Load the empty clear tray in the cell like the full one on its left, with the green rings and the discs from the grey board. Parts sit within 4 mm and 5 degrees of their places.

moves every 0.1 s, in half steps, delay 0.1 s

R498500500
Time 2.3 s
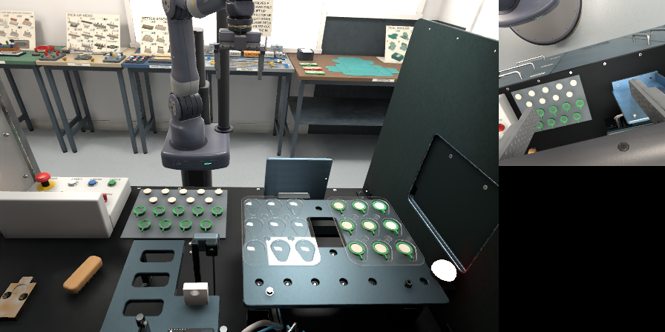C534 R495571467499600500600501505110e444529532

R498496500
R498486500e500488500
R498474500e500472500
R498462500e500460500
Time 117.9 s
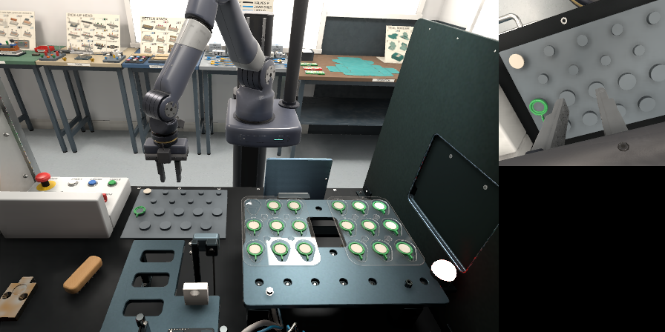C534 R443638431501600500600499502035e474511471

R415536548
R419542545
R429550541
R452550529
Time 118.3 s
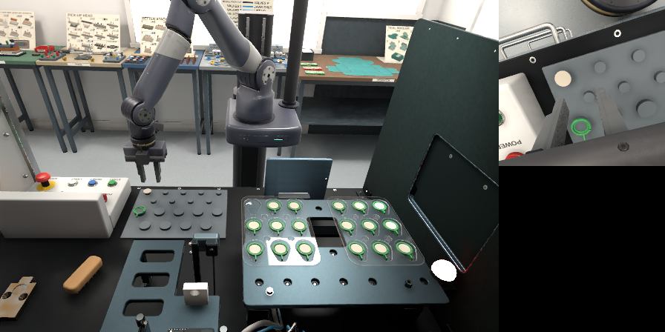C534 R427646440501600500600499502035e464516473

R475542516
R492524507
hold
hold
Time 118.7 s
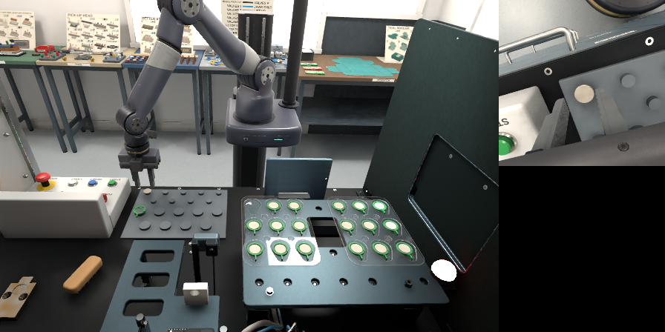C534 R422653443500600500600500502035e457523472

hold
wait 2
R502500498
hold
hold
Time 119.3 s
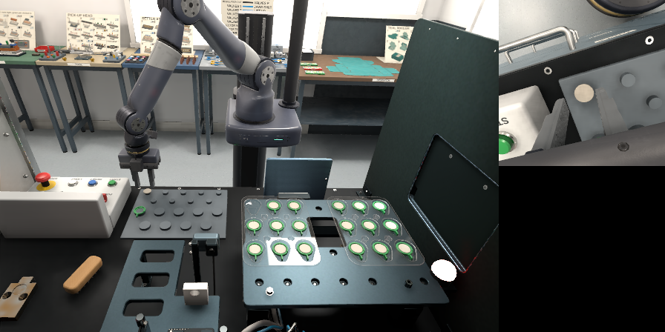C534 R422653442500600500600500502035e457523472

hold
R502510502
R504522502
R504524502
R502516500
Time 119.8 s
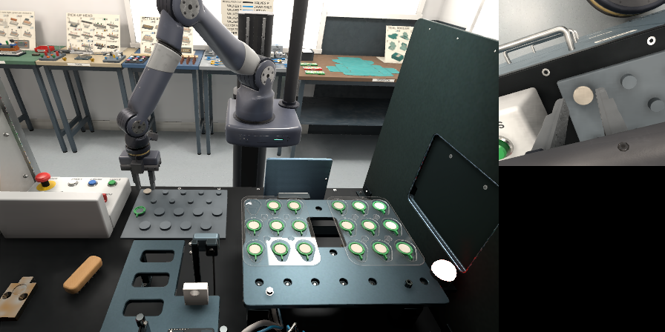C534 R423656442500600500600500502035e456525471

hold
hold
R500500502498500500487
hold
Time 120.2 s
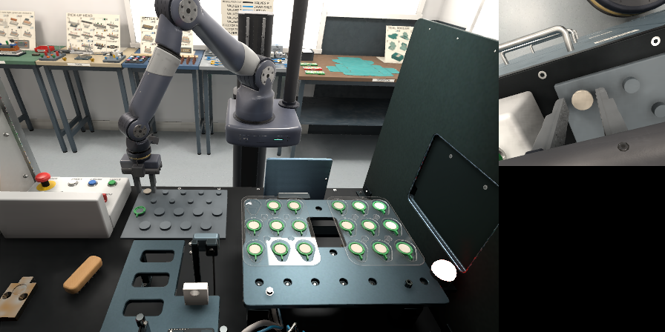C534 R423658442500600500600500502035e455526470

hold
R502498500
hold
hold
hold
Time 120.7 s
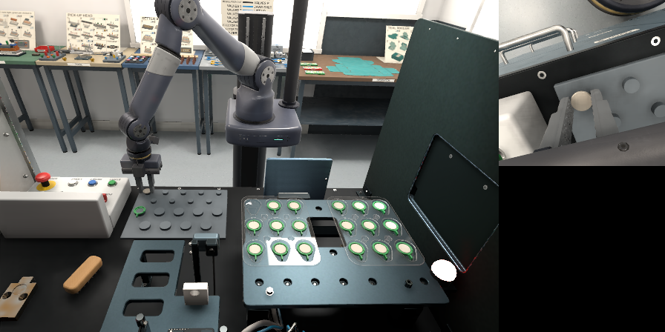C534 R423658442500600499600500502024e455526470

R500486494
R501474482
R503474458
R504480434
R503488420
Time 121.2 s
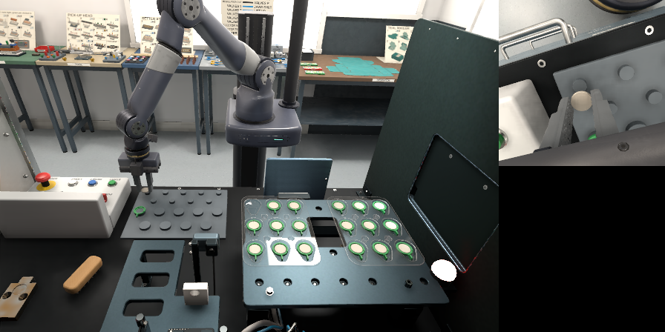C534 R423654436500600499600500502024e458525468

R503496422
R504502440500500500500
R503500460
R503500480
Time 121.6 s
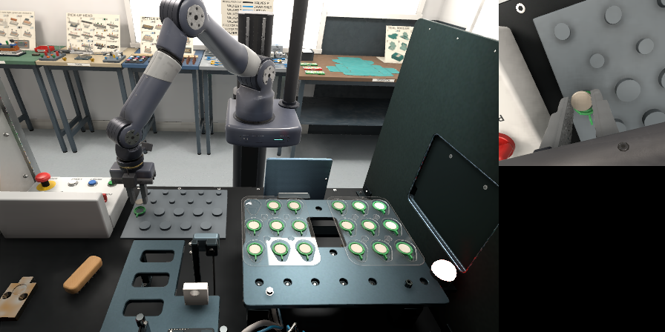C534 R423653421500600500600500502024e460530461

hold
hold
R500498502
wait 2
R500508502
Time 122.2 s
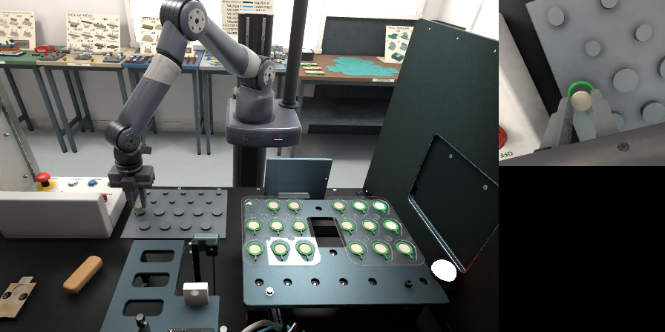C534 R423653419500600500600500502024e460530461

R500516502
R500516502
R500510502
hold
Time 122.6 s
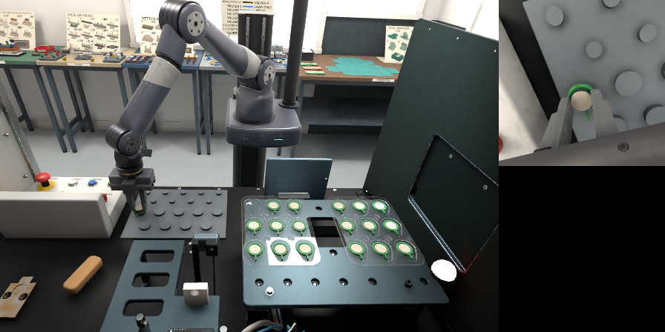C534 R423656419500600500600500502024e460532460

hold
hold
R502500500500500500506
hold
hold
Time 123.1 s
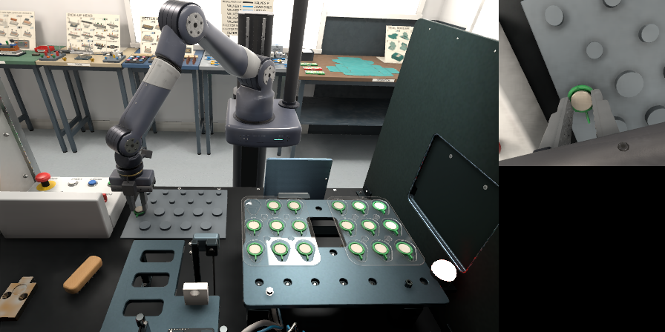C534 R423657419500600500600500502029e459533460

R500498502
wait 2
R501496492500500500496
R503496482500500502487
R502498476
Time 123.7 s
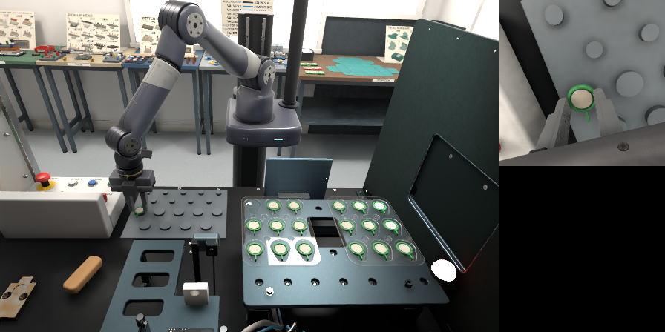C534 R423656419500600500600500502029e459533460

R502500472500500500493
R501500480
R501500488
hold
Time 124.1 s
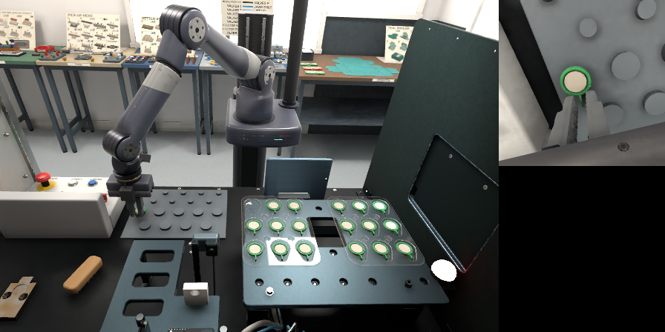C534 R423657413500600500600500502013e460536457

hold
R500498502500500500487
hold
hold
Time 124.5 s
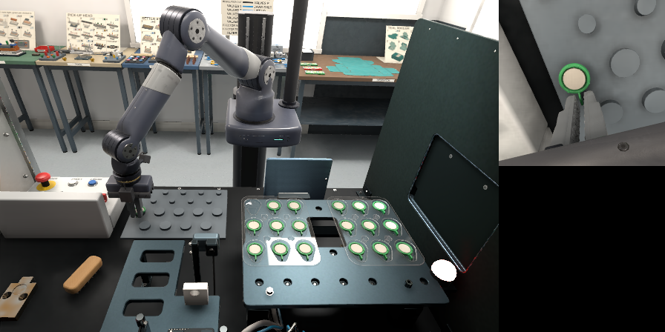C534 R424657413500600500600500502002e460536457

hold
hold
hold
R504478500
R510456497
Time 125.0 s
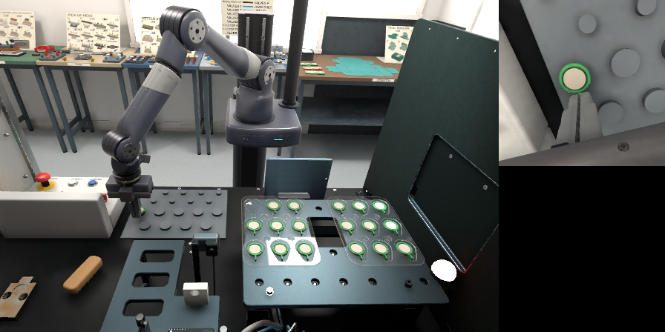C534 R424655412500600500600500502001e461535457

R530434492
R549426489
R569430481
R583442477
